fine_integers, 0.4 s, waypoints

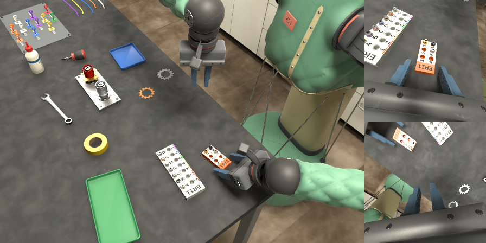R 604 117 1048, 0 0 -100, 89 -45 0, 21. L 605 286 870, 21 -73 -64, -96 -28 0, 60. Camera 948 666 1672, -29 -56 -78, -89 46 0
60365,11662,104797,-26756,-16419,-45,2105,60510,28556,86971,19706,-14820,9186,6041

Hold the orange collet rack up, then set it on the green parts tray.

60381,11665,104791,-26755,-16420,-42,2105,60554,28590,87029,19699,-14808,9182,49
